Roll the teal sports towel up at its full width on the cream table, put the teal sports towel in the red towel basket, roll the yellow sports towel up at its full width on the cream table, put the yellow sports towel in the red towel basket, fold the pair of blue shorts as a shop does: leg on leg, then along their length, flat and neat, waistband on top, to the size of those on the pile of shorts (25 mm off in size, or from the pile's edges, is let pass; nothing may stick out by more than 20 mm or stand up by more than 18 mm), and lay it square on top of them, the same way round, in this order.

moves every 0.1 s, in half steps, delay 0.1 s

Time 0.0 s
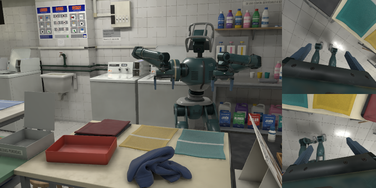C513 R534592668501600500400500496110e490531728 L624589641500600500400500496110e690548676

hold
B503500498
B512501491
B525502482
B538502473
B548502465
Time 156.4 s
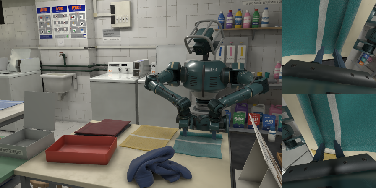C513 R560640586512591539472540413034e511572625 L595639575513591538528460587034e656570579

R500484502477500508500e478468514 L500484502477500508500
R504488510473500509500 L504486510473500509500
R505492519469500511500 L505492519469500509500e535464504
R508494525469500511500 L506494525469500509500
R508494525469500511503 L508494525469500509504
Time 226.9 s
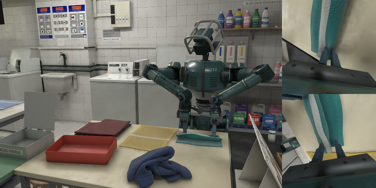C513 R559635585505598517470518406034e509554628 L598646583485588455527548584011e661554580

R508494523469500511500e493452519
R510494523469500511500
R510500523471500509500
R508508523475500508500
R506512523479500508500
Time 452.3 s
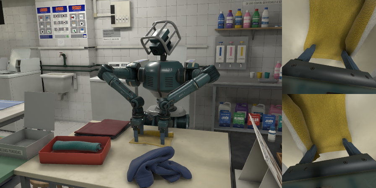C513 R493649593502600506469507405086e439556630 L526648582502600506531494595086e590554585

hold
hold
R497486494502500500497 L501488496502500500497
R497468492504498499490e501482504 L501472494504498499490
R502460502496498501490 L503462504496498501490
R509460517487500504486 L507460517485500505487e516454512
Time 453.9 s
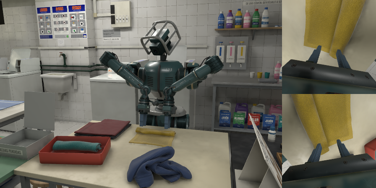C513 R498636610491596472472471409051e444535634 L532636599491596472529530591050e595542589

R508500523488502504500 L508500525490500504500
R504500510496500501500 L502500510
L500500500
hold
R500502502500500500497 L500502502500500500497
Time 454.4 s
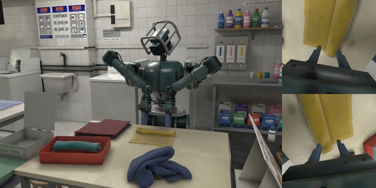C513 R499636614489593466472464411051e448534633 L534636603489593466528536589050e593542589

R504506513498500500500 L504506513498500500500
R509512527496500503500 L509510527496500501500
R512512535496500503500 L510512533494500501500e473510494
R511514533496500503500 L509514529494500501500e469514495
R507526517494500501500 L505524515494500501500e470524493
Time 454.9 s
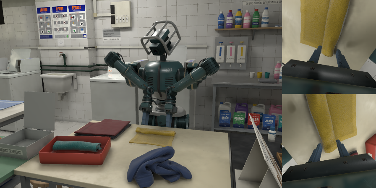C513 R501638620488592464472462412048e451536631 L535638608488592463528539588047e589544588

R500534502492500503500 L500532502494500503500e476532492
R497532494 L499532496
R499522496500500500497 L499522496498500500497
R500518500 L500518498500500498500
R498516500502500500487 L500516500502500498486
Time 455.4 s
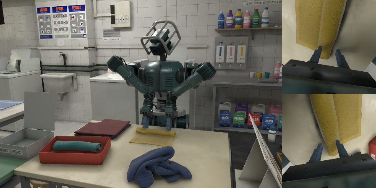C513 R501645621487591461473459413045e456542626 L536644609487591460528542586044e584550586

R497514496506500499500 L499512496506500499500e512512498
R499508492508500497485 L497508492508500499485e520512499
R499506492502500498500 L497506492502500500500
R497504492494500501490 L499506494496500501490
R498502498494500503490 L500502498496500503490
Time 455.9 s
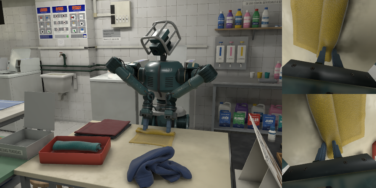C513 R501647619489592463472461412018e454544626 L535647608488592462528540587017e586553585

R500500500498500502493 L500500500498500502493
R500500500500500500494 L500500500500500500494
R500502500500500500495
hold
hold
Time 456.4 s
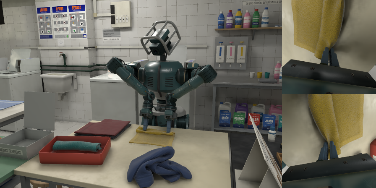C513 R501647619487591461473459413008e455544626 L535647608488591461528541587006e586554585

R501500506506500497500 L502496502504500499490
R503496508512500496500 L503492506508500497500
R503494506517502495500 L503490504513500496500
R500494502521502492500e480480515 L502492502519500493500
R500492502523500490500 L500492500523500492500
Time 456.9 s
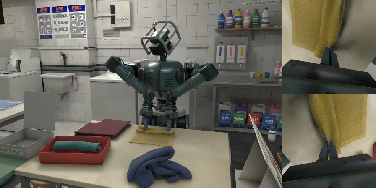C513 R501646620490595471471469409007e452541628 L536645608491595469529532590004e589550586

R500492502523500492500 L500492502525500492500
R502492500527500491500 L500492500527500491500
R502492498531500489500 L500494498529500491500
R500492498531500489500 L500494498531500491500
R498494500531500489500 L500492498531500491500
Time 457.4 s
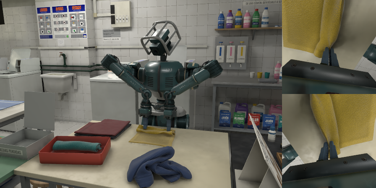C513 R501644620497600492469491405007e446540631 L536644608498600490530510595004e593547587

R500494500531500489500e472524505 L500492498531500491500
R500492500531500489500 L500494498531500491500
R499492496529500489500 L499494496529500491500
R497496494527500489500 L499496494527500491500
R496498490525498492500 L496496490525500492500
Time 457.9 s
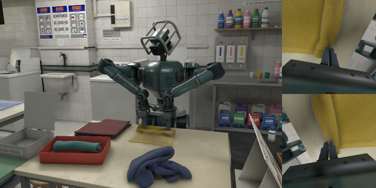C513 R501642619506598518470519407007e439546633 L535641607505598517530482594004e597550587

R496496490525498492500 L496498490525500492500
R496496490525500492500 L498496490525500492500
R494496491525500492500e501526494 L498496488525500492500e489516496
R495496485525500492500 L495496485525500492500
R493498481523500492500 L495498481523500492500
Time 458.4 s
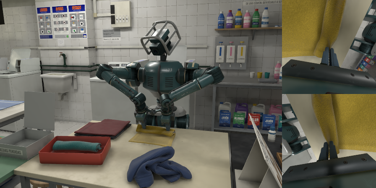C513 R500641616512591540473541413006e437555632 L534640605512591539528459587004e595556585

R492498479523500492500 L494498477523500492500
R492498477523500492500 L494500475523500492500
R489504467523500492500 L490504467525500492500
R486510462523500492500 L488510462525500492500
R489514467517500495500 L490514467517500493500
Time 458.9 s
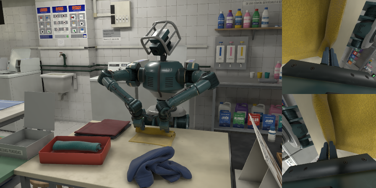C513 R498641609519580558476561424006e440564628 L532640597518580558524440576004e589563584

R492514479510500498500 L494514479510500496500
R494514487506500499500 L497514484
R494514487504500499500e519512491 L496514487504500499500
R496510490 L496510490
R497504496500500500500 L499504496
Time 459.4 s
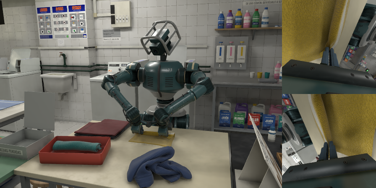C513 R496644604520574564477567430006e445571625 L530644592520574564523433571004e582570584

hold
hold
L501500494500500498510
L498498490498500498516
L498496488496500501500
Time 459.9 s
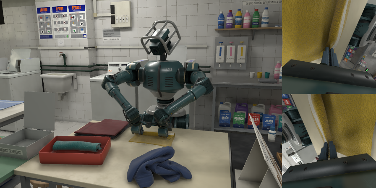C513 R496645604521574564477567430006e446571625 L530644591521574564522433571010e581571584

L496494488492500503507
L496490488485500505500
L494488489479500506500e514466500
L494484487477500508500e514462500
L496486487477500508500
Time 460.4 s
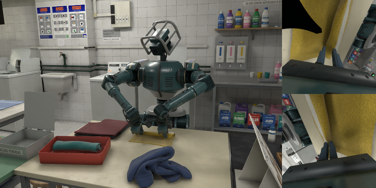C513 R496645604520574564477567430006e446571625 L529642588518582554525443579021e583567584

L498486490477500508500
L499488496475500508497
L498488500473500509500
L500488500473500509497
L500488498473500509500
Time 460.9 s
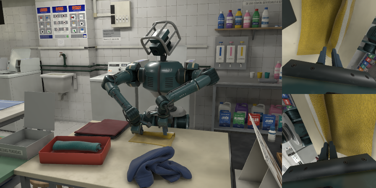C513 R496645604520574564477567430006e446571625 L529638587511593534528465589016e589558585

L500488498475500508500e517464507
L498492500483500505500
hold
L500500500500500500500
L500500498
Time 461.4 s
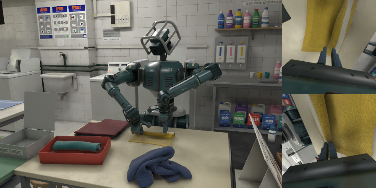C513 R496645604520574564477567430006e446571625 L529636587507598519529480593016e593551586

hold
L500500502498500500507
L503498508488500504500
L504498513479500508508
L505496519475500508500
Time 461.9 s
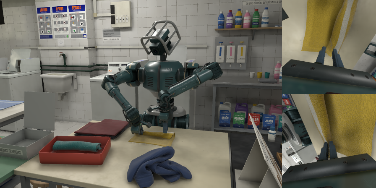C513 R496645604520574564477567430006e446571625 L529636587505599514530485594027e594550586

L505496519473500509506
L505494519473500509500e506462513
L506496521473500509504e500466512
L506500521475500508500e497476509
L508506521475500508504e498494502
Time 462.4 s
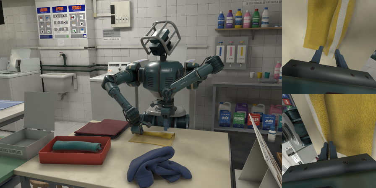C513 R496645604520574564477567430006e446571625 L530635593497599490530511595040e596542589

L508508521475500506500e493504497
L508510523477500506504e487506496
L506510521477500508500
L505512519477500508500
L502522510479500508500
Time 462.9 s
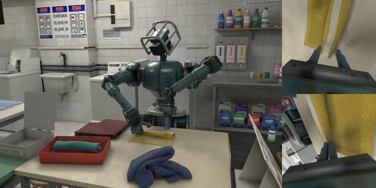C513 R496645604520574564477567430006e446571625 L532638599489594466528535589048e592543588

L500532498481500505500e477544486
L499532494e493548485
L499524496e506538489
L500516498502500500500
L500516500504500499486
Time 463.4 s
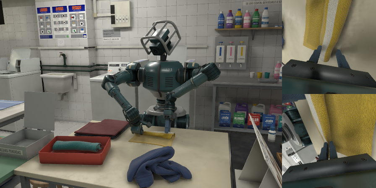C513 R496645604520574564477567430006e446571625 L532644598487590459527543586048e590551586

L497514496506500499500e510512496
L497512492506500499477e512518498
L496508490502500500500e508514499
L499504492496500501500
L499502496
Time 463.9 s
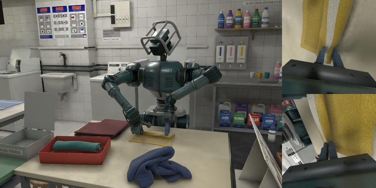C513 R496645604520574564477567430006e446571625 L532647597487591461528541587024e592555585

hold
hold
L500502498500500500490
L502502500500500500490
L502502500500500500490
L502502500500500498495
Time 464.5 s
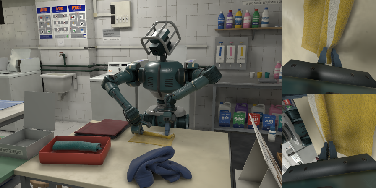C513 R496645604520574564477567430006e446571625 L532647597487591460527542587016e592555585

hold
hold
L502504500500500500500
L502504500500500500493
L502504500500500500493
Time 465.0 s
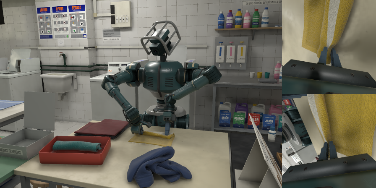C513 R496645604520574564477567430006e446571625 L532646597487590459527543586011e592555585

L500504502502500500495
L502504502502500500495
L502506502502500500495
hold
hold
hold
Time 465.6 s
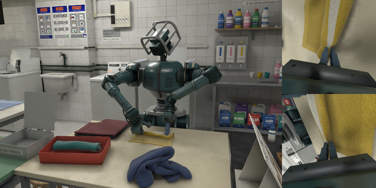C513 R496645604520574564477567430006e446571625 L532646597486590459527543586009e592555585

R499498494500500500510 L502506502502500498500
R498496490498500500516
R496496488496500501500
R496494488492500503519
R496492487488500504500
R496490487485500505520
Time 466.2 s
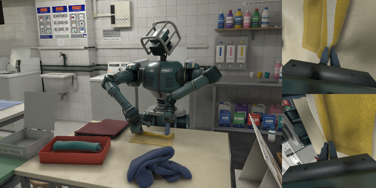C513 R496644602520576562477565428008e446570625 L532646597487590459528543586009e592555585

R496488487483500505500
R496486487481500507505
R498486490479500508500e489458508
R499484496477500508500
R500484500475500508500
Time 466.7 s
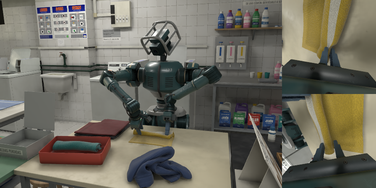C513 R495641599516586549474551418031e443563627 L532646597487590459528543586009e592555585

R500484500475500508505 L500506502
R500484500477500508500
R502484500477500508500
R503488508473500511500
R505492515469500511504
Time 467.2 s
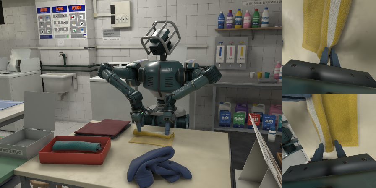C513 R495636599509595528471530409036e439552631 L532646597487590459528543586009e592555585

R508494521467500511500e501446518
R508492521469500511500e509444517
R507492519469500511500
R507494519469500511504
R508498521473500509500
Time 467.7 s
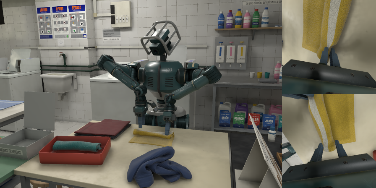C513 R496634604500600500470500405040e440539635 L532646597487590459528543586009e592555585

R508502521475500508500
R508506521477500508500
R507506519477502508500
R507506519477502508500
R505504517479500508503
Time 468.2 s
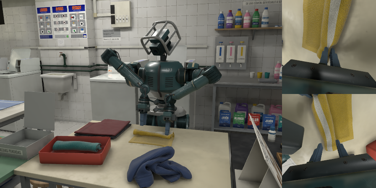C513 R498635609493597477471476407044e447531635 L532646597487590459528543586009e592555585

R504502512487500504500
hold
hold
hold
hold
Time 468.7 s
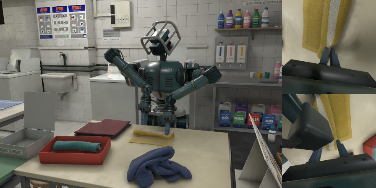C513 R499635612490594467471466410047e451530634 L532646597487590459528543586009e592555585

hold
R498514498494500503500
R497528496488500504503e523518480
R497536496487500506500
R497534494489500506500
R497528496
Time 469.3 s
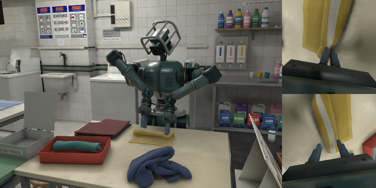C513 R499641611487591461473459413050e455533631 L532646597487590459528543586009e592555585

R498522498
R498518498
R498516498502500500484
R499514496506500497500
R499510492508500497473e480512501
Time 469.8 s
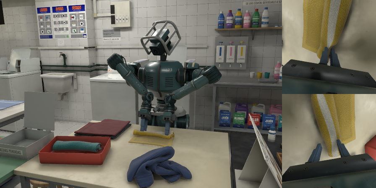C513 R498646611487591460473458413045e456539628 L532646597487590459528543586009e592555585

R497506492502500500500
R497504494496500501500
R500504498496500501500
hold
hold
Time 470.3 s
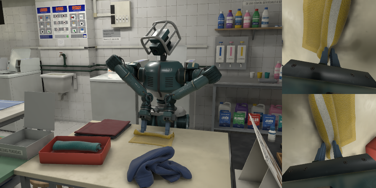C513 R498647609487591460472458414023e454541627 L532646597487590459528543586009e592555585

R500502500500500500490
R498502500500500500490
R498502500500500500490
hold
R498504500502500502493
R498504500502500502493
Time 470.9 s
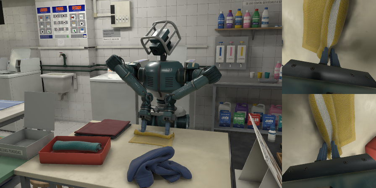C513 R498647609487590459473457414014e454541628 L532646597487590459528543586009e592555585

R500502502500500500495
R500502502500502500495
R498502502502502500495
R500502500502500500500
hold
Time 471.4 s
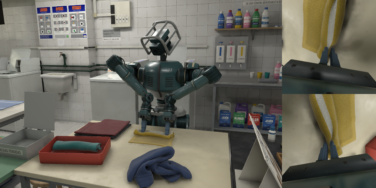C513 R498647610487591460472458414009e454541627 L532646597487590459528543586009e592555585

hold
R500500502504500497500 L503504506506500499500
R505496503510500496500 L504502510512500496500
R505494505517500495500e473498509 L504502512517500493500
R505494507521500492500e461510510 L506500509521500492500
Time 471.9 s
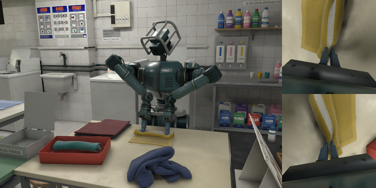C513 R498646610488592463472462412009e454540628 L532646598488592463528539588009e592554585

R503496508523500490500e463508512 L506500509525500492500
R503496506525500492500 L508498511527500491500
R502494502527500491500 L507498507529500491500
R502494500531500489500 L504496501531500491500
R502494498532500487500 L500496500533500489500
